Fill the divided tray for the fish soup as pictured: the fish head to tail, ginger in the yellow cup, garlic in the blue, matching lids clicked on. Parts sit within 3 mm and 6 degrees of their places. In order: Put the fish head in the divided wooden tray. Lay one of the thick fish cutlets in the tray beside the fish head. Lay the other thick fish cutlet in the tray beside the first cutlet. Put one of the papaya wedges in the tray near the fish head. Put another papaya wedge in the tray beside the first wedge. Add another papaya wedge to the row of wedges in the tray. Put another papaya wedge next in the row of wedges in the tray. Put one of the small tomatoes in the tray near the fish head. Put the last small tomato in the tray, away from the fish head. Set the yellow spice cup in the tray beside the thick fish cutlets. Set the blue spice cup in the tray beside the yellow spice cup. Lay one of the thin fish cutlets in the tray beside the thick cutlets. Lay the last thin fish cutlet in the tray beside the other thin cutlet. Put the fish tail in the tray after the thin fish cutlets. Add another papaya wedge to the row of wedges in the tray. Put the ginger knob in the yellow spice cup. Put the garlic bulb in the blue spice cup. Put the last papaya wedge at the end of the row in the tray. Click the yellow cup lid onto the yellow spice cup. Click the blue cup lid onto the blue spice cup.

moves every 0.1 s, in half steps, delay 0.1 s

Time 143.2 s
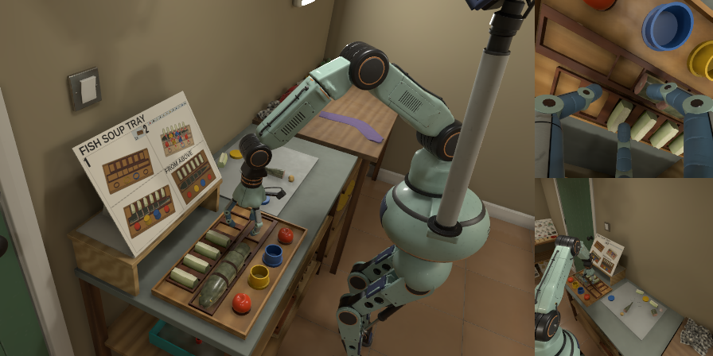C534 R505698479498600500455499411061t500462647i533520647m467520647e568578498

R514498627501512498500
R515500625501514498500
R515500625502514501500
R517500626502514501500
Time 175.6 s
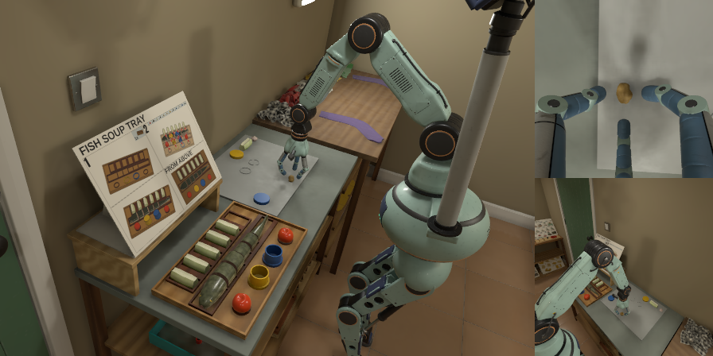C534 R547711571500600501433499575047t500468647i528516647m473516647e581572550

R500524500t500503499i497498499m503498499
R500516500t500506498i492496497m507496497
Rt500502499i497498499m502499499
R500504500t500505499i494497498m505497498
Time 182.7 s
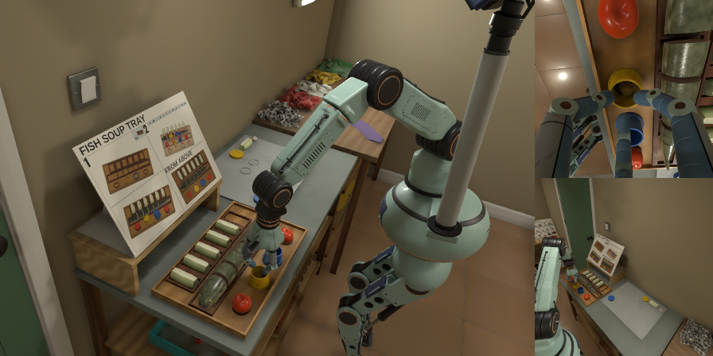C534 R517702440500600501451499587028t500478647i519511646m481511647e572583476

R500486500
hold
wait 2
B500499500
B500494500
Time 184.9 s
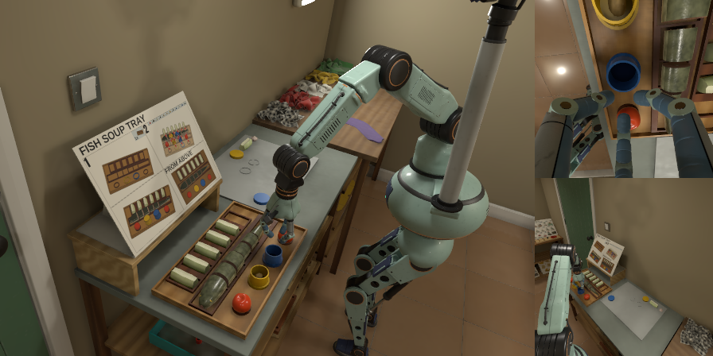C534 R529698467500600501451499587028t500478647i519511646m481511647e585581504

hold
hold
R497498516t500495500i505502500m495503500
R495496538
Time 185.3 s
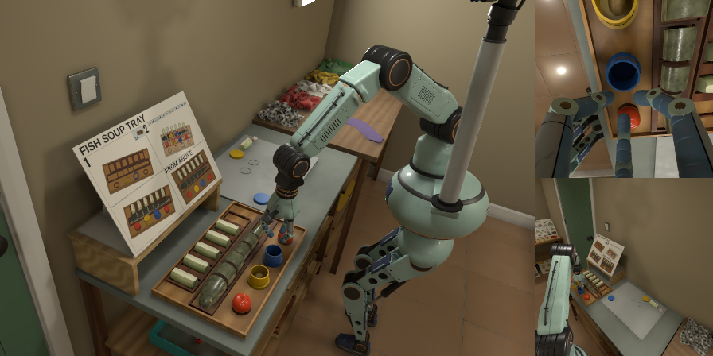C534 R529698467500600501451499587028t500478647i519511646m481511647e585581504

R492496571i504502500
R490496597t500498500
R486498617502498501500
R486498623
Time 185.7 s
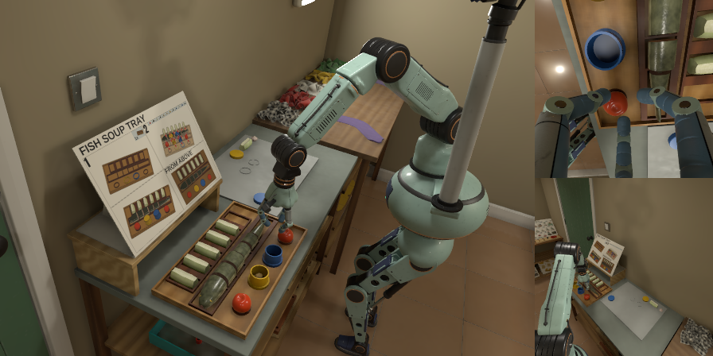C534 R528697481500600501451499587038t500473647i523513646m476514647e585577512

R485498627501498502500
R485500627501498502500
R485500627504498501500
R486500625504498501500
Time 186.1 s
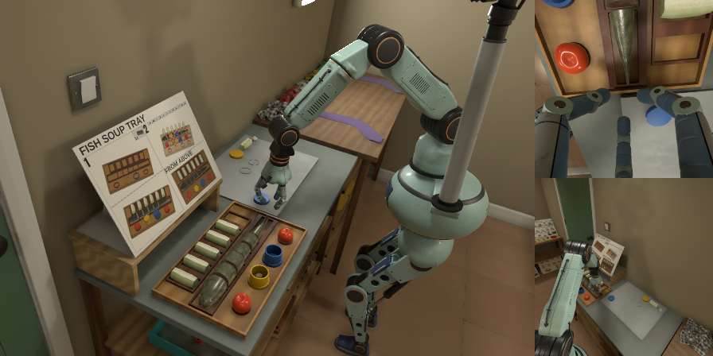C534 R524697509498600501449498586039t500473647i523513646m476514647e584573527

R485500627503498503500
R487500628
R488500626501496502500
R485500627503496503500
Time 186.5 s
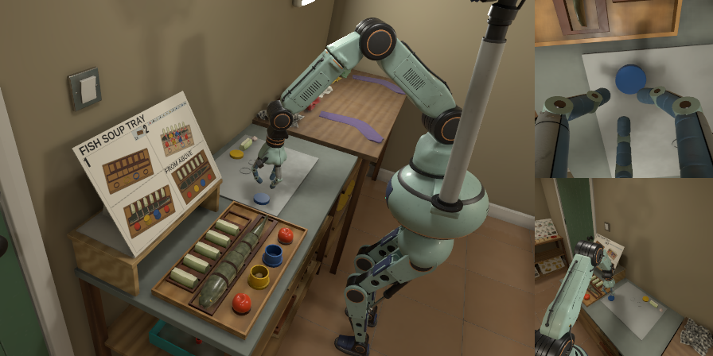C534 R521697537497600503448496586039t500473647i523513646m476514647e583572540

R486500625
R486500625504498501500
R485500627
R485500627503498503500
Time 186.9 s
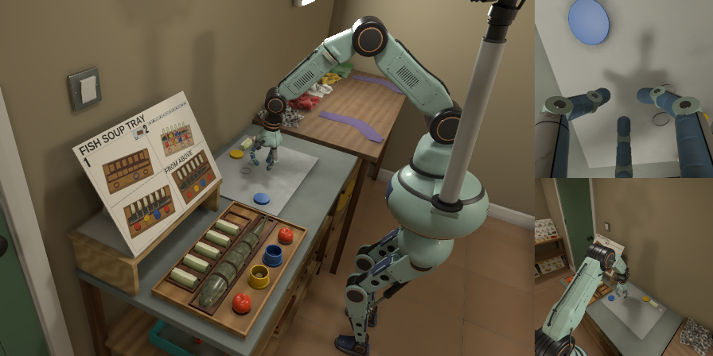C534 R518697565496600504446494584039t500473647i523513646m476514647e583574554

R486500625503496503500
R485500627
R485500627501498502500
R485500627503498503500
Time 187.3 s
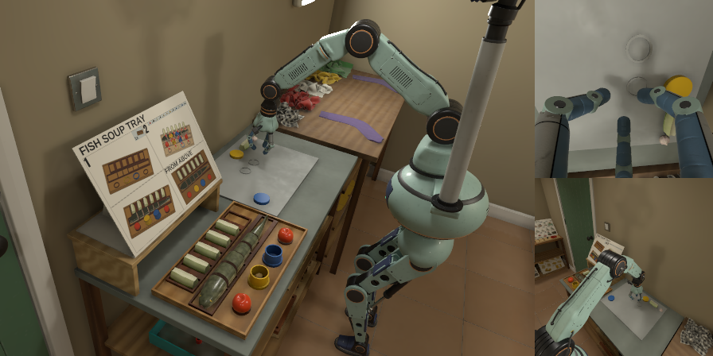C534 R515697592494600505445493583039t500473647i523513646m476514647e582580567

R486500625503498503500
R485502627
R484508625503498503500
R485516621
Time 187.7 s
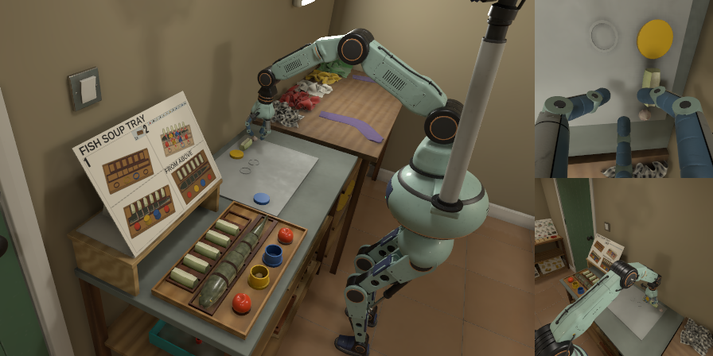C534 R512697620493600505444491582039t500473647i523513646m476514647e582591581

R487532598
R490546574
R495546538
R498536512
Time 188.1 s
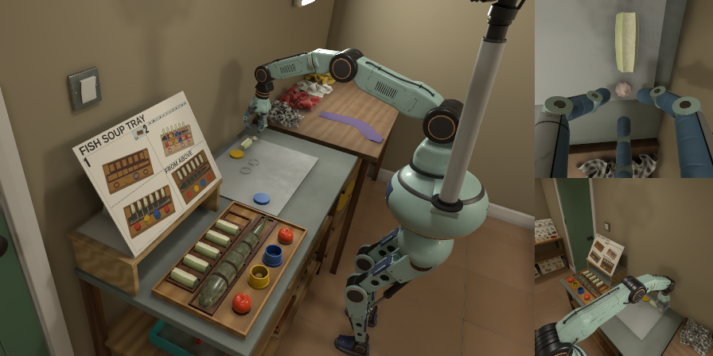C534 R509703642492600506443491582039t500473647i523513646m476514647e581612592

R498518499
hold
hold
hold
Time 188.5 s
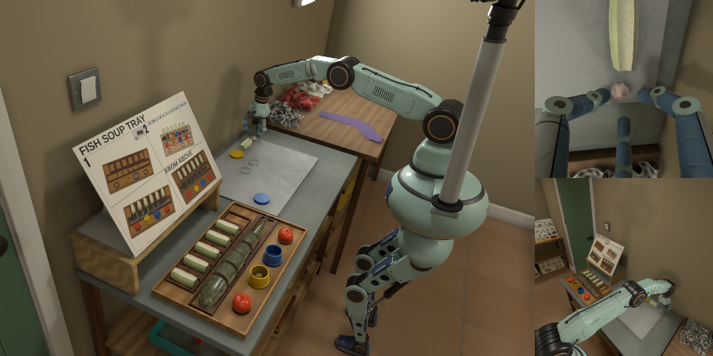C534 R509708644492599507443490582039t500473647i523513646m476514647e581617593

R501512498
R503524497
R501530498
R500528500
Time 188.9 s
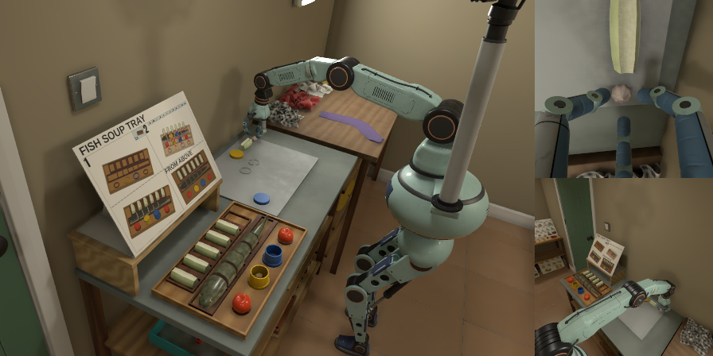C534 R509710643492599507443490582039t500473647i523513646m476514647e581618593

R501524498
R500516500
R500508500
hold
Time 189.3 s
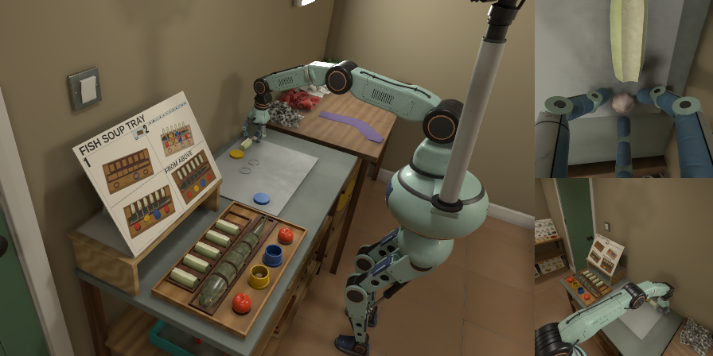C534 R509716643492599507443490582039t500473647i523513646m476514647e580621593

hold
Rt500506500i495497500m506497500
Rt500512500i490494500m511494500
Rt500507500i495497500m506496500
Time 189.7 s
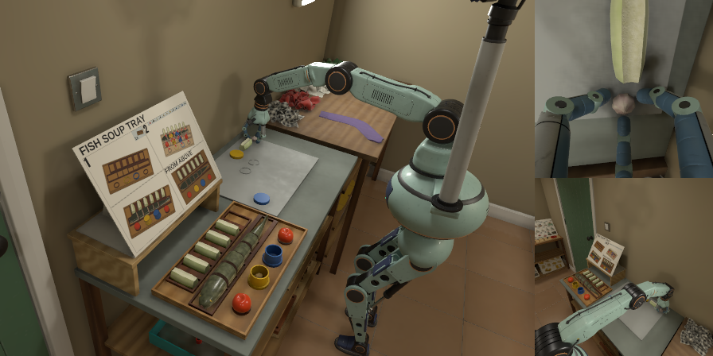C534 R509716643492599507443490582034t500476647i522512647m478513647e580622593

Rt500505498i494497498m506496497
Rt500503498m505497497
Rt500506498i493496498m507496497
Ri494497498
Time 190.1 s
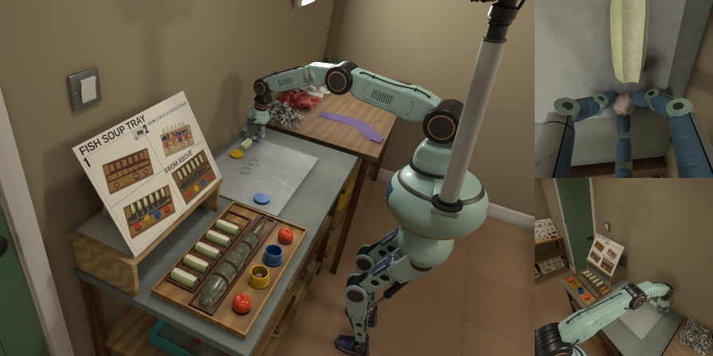C534 R509716643492599507443490582024t500481646i517510646m483510646e580622593

hold
hold
R500482500
R501460498
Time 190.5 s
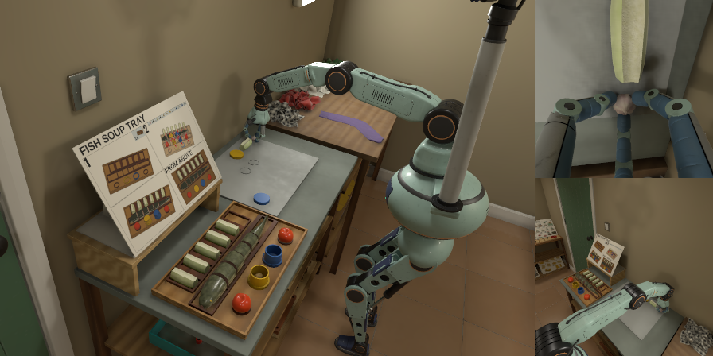C534 R509716643492599507443490582023t500481647i517510647m483510647e580622593

R501430490
R502414471
R505424433
R512452397
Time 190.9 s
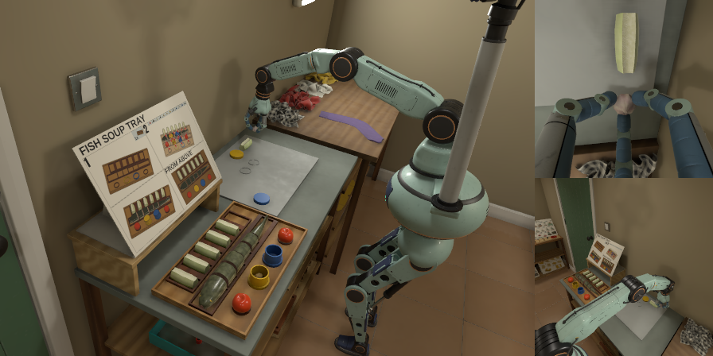C534 R509700639491599507443489581023t500482647i517510647m483510647e581608591

R513476379
R512490374
R512496374
R513498372
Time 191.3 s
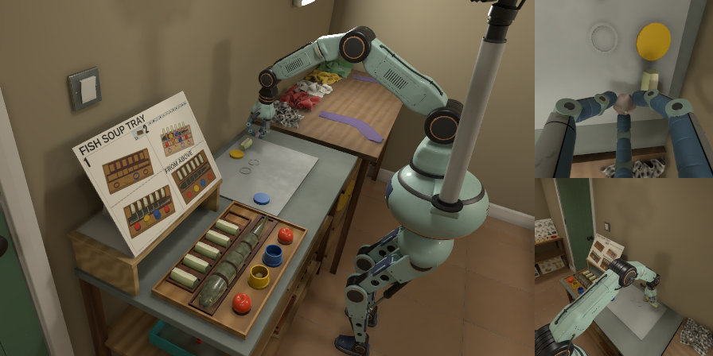C534 R512696616491599507443489581023t500482647i517510647m483510647e583587578

R514500370
R514500370
R512500374
R513500372
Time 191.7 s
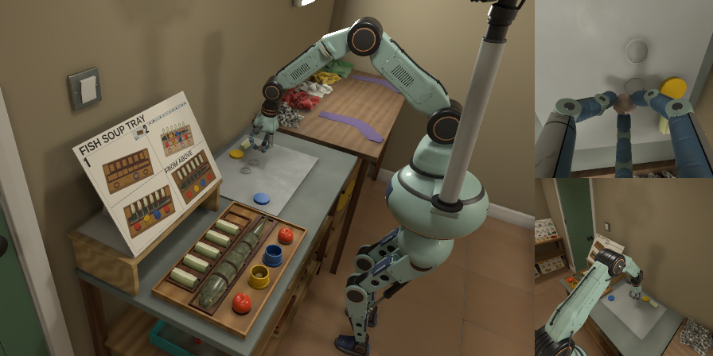C534 R515696584491599507443489582023t500482647i517510647m483510647e583577564

R513500372500498500500
R513500372
R513500372498500499500
R512500374
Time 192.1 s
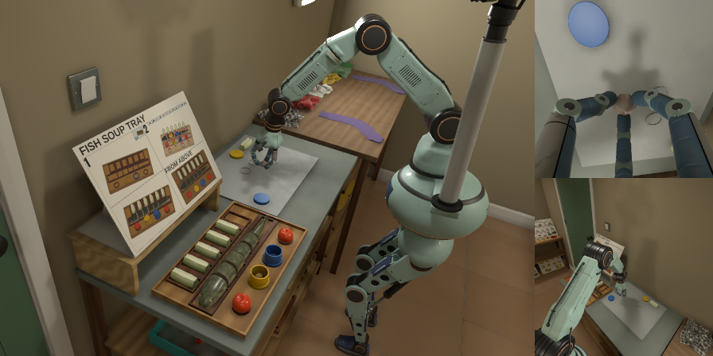C534 R518696556491599508443488581023t500482647i517510647m483510647e584572550

R512500374
R514500370
R513500372
R512500370i494496497m507497497
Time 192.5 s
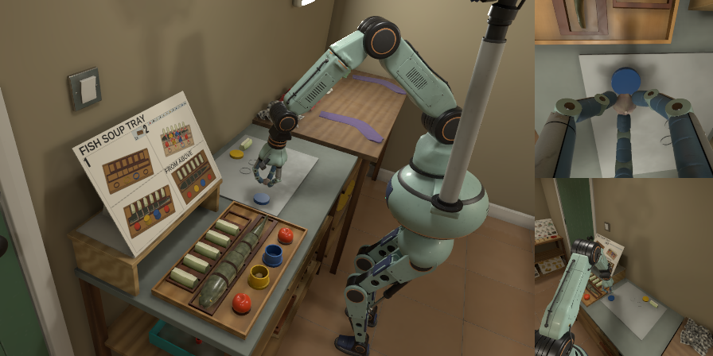C534 R521696528491599507443489581023t500482647i517510647m483510647e585570536

R510500374
R514502370
R513502372
R513500372
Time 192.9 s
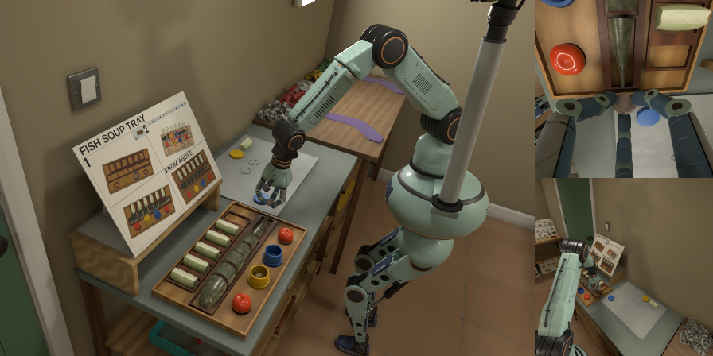C534 R524696499491599507443489581023t500482647i517510647m483510647e585572522

R514504375
R514510377
R512520391
R510526411
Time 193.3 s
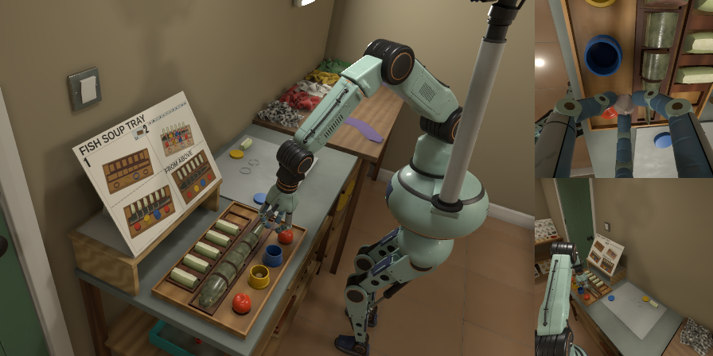C534 R527697472491599507443489581023t500481647i517510647m483510647e587578507

R506530445
R502528473
R500516494
hold
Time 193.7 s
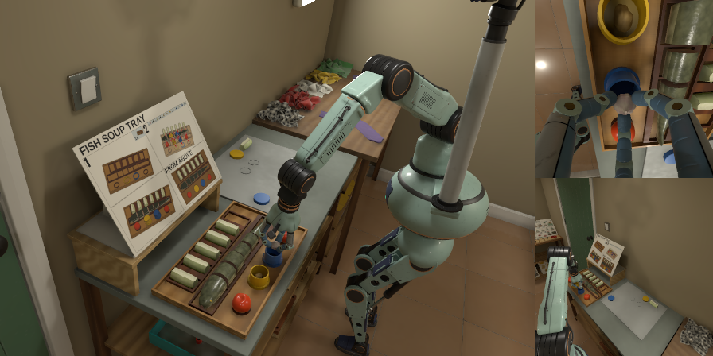C534 R528703462491599507443489581023t500481647i517510647m483510647e586585498

hold
hold
Rt500504498m505497498
R500504500i495497498
R501508498t500503499m504498499
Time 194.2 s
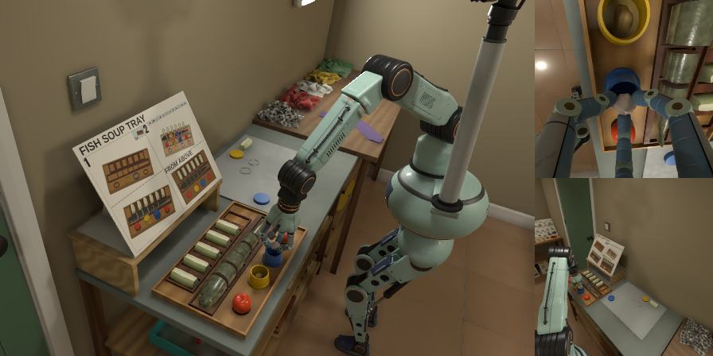C534 R528703462491599507443489581023t500481647i517510647m483510647e586586498

R501510498i496498499
R500510500m504498499
R500510500t500503499
R500508500
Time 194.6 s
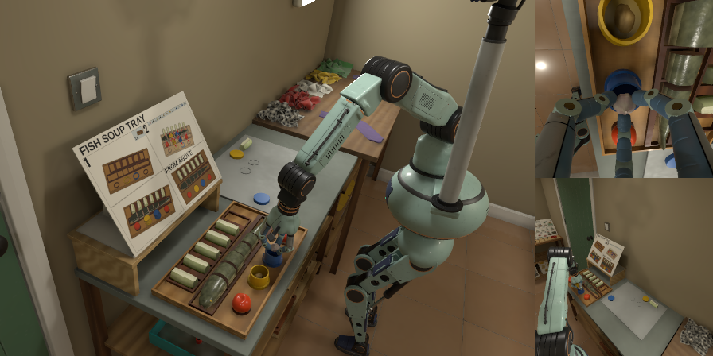C534 R528705461491599507443489581024t500481647i517510647m483510647e585587498

R500504500i496498498
Rm503498498
hold
hold
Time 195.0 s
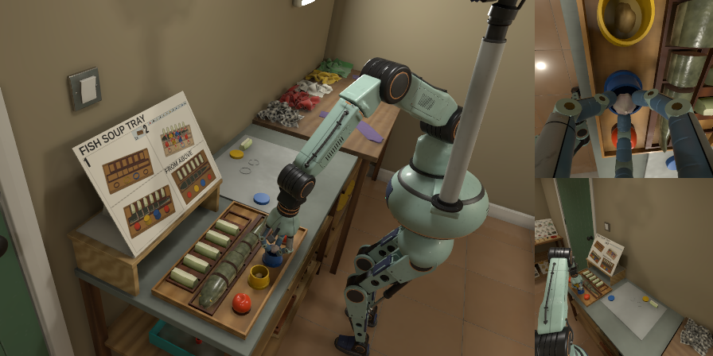C534 R528706461491599507443489581024t500481647i517510647m483510647e585587498

Rt500499499i498499499m502499499
Rt500499500
hold
Rt500499500
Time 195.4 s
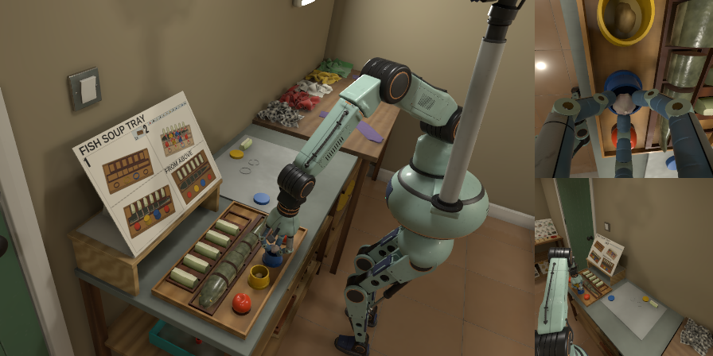C534 R528706462491599507443489581025t500480647i517510647m482510647e585587498

hold
Ri499499500m502500500
Rt500499500
Rt500499500
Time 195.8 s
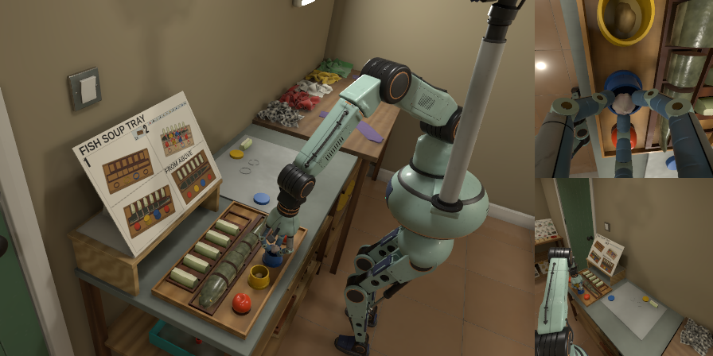C534 R528706462491599507443489581025t500479647i517510647m482510647e585587498

hold
Rt500499500
hold
Rt500499500
R500498500t500497500i506504500m494503500
R501486502t500486500i516510500m484508500
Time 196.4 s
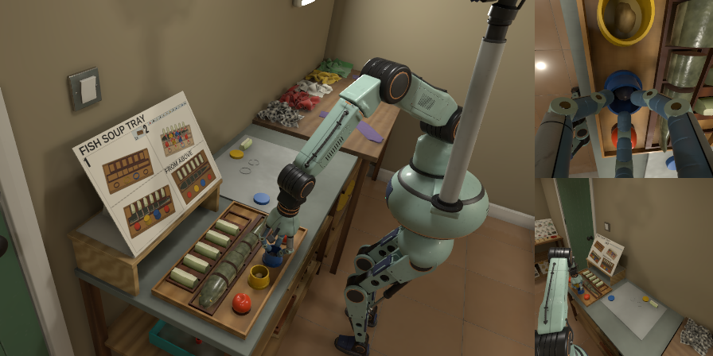C534 R528706462491599507443489581024t500477647i517509647m484510647e585587498

R498472512502498501500i515509500
R493462544502496501500
R487462580500496500500
R481472605500494500500
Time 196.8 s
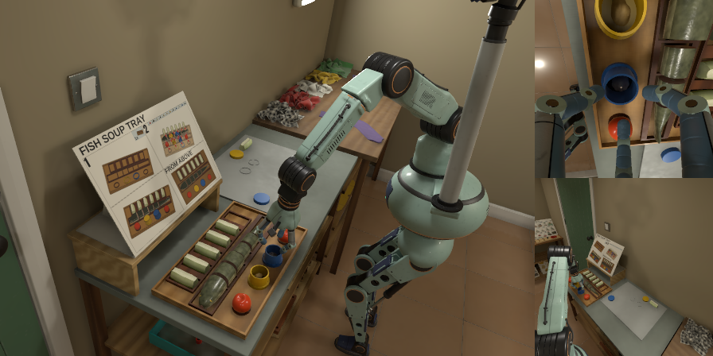C534 R527701466491599507442488580055t500464647i530517647m470517647e586583501

R479484619501492498500
R479494621501490498500
R479498621502490499500
R479500621502490501500
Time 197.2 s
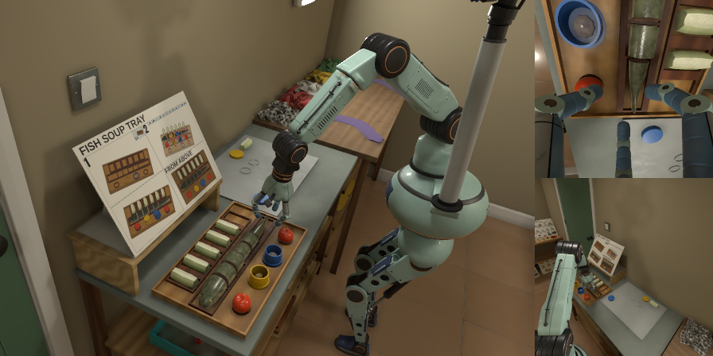C534 R523697491491599506437489577058t500463647i532518647m468518647e585575515

R478500623502488501500
R479500621502488499500
R478500623502488499500
R479500621502488501500
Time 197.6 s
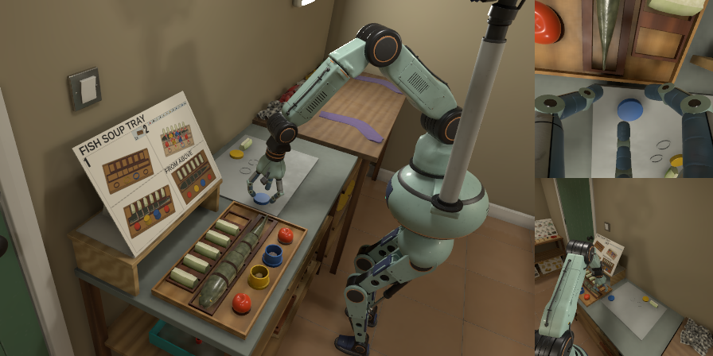C534 R518697518490599506430489571058t500463647i532518647m468518647e583573529

R478500623502488501500
R478500623502486499500
R478500623502486499500
R478500623502488501500
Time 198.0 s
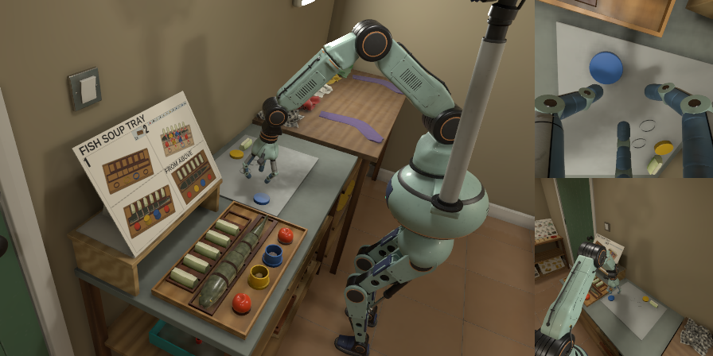C534 R513697545490599506423489563058t500463647i532518647m468518647e582575543

R480500623502488501500
R481500621502488501500
R479500619502488501500
R477500620502488501500
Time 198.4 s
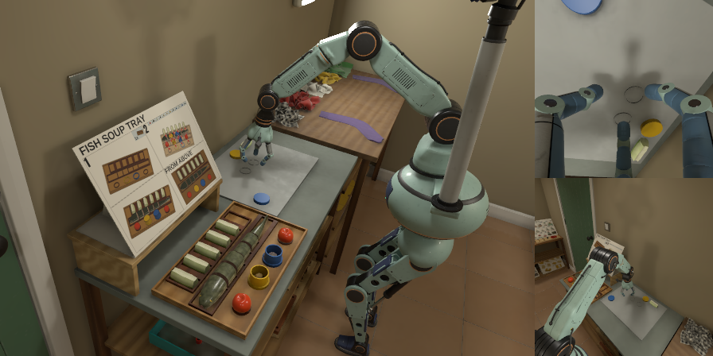C534 R508697572490599506418488556058t500463647i532518647m468518647e580579557

R478500623502488501500
R478500623502490501500
R477502625504490501500
R478508623504490501500
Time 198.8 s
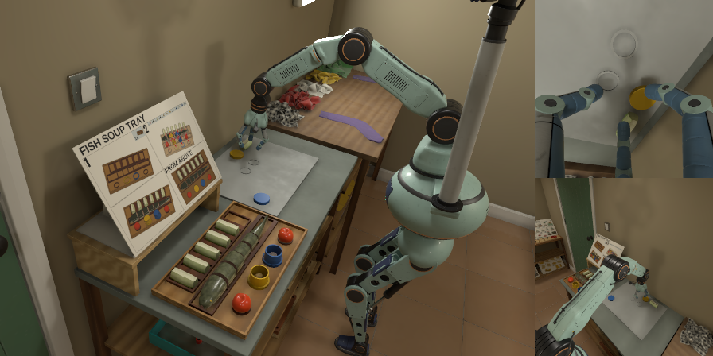C534 R504697598490599505413488548058t500463647i532518647m468518647e579588570

R480516617502492501500
R483530599502494501500
R487542573502496501500
R491540537
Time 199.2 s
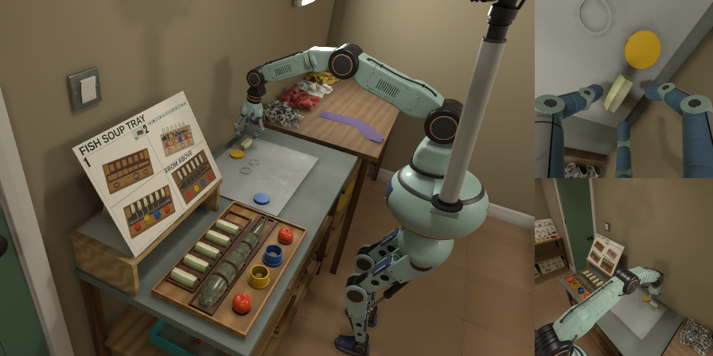C534 R499700623490599506410488542058t500463647i532518647m468518647e577606582

R497532512
R500518500
hold
R498500499
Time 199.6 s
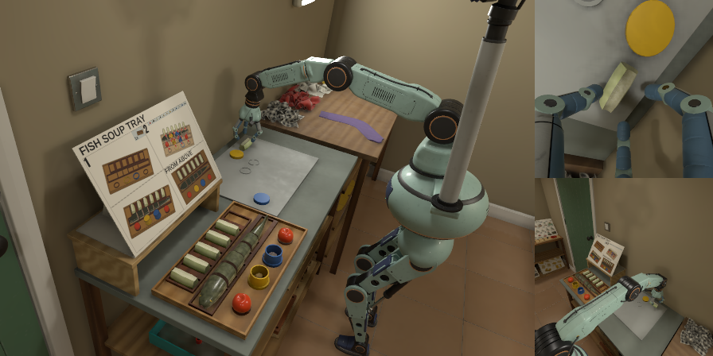C534 R499707628489599506410488542058t500463647i532518647m468518647e576615585

hold
hold
R501510498
R501522498
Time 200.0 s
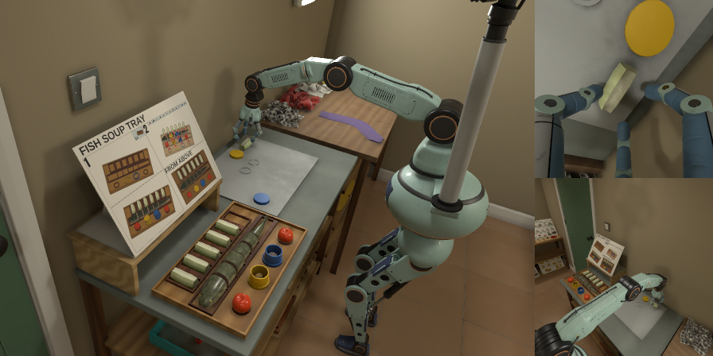C534 R498707628489599506410488542058t500463647i532518647m468518647e576615585

R501530498
R500530500
R500524500
R500516500
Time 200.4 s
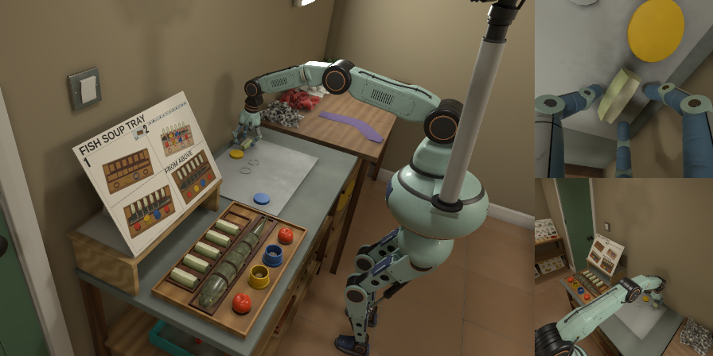C534 R498713628489599506410488542058t500463647i532518647m468518647e576619585

R500508500
hold
hold
Rt500507500i494497500m506497500
Rt500513500i489494500m511494500
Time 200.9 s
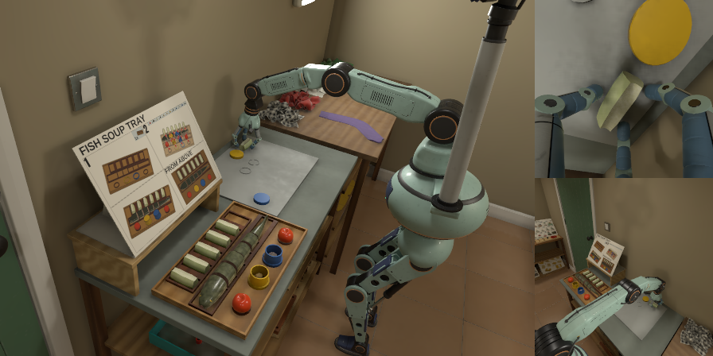C534 R498715628489599506410488542058t500463647i532518647m468518647e576620585

Rt500513500i489494500m511494500
Rt500503499i496498499m505497499
Rt500505497i494496497m506496497
Rt500506497i493494496m507495496
